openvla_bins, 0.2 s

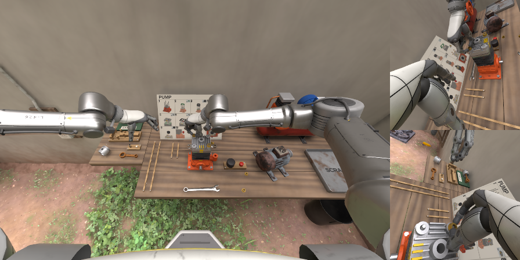R -2 25 724, 6 69 72, -87 -32 37, 1, tips 18 39 122, 19 65 124, 7 47 71, -11 45 62. L -234 17 649, 0 66 76, -79 47 -40, 104, tips 9 10 133, 25 -111 135, 7 -113 136, -11 -113 132. Base. Head 0 49. Camera 781, 0 -66 -75

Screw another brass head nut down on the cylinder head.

128 128 127 132 179 182 0 128 128 128 128 128 128 128 129 127 128 128 128 128 128 128 128 128 128 254 128 128 128 128 128 128 128 128 128 128 128 128 128 128 128 128 128
